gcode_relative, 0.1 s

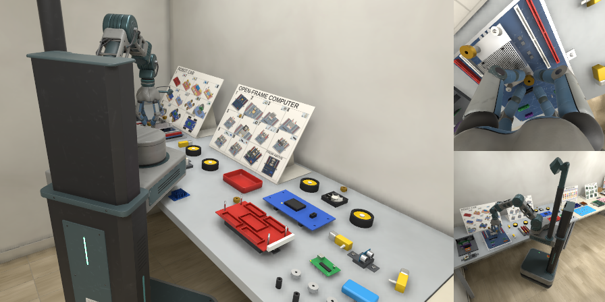R 524 256 80, 0 0 -100, -93 37 0, 30, tips 0 -24 158, 24 0 158, 0 25 157, -24 0 157. Base. Camera -762 -521 558, 88 27 -39, 32 -95 5

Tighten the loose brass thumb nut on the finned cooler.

G91 G1 X0.1 Y-0.7 Z-2.6 A0.1 B-0.2 C3.8 S29.9
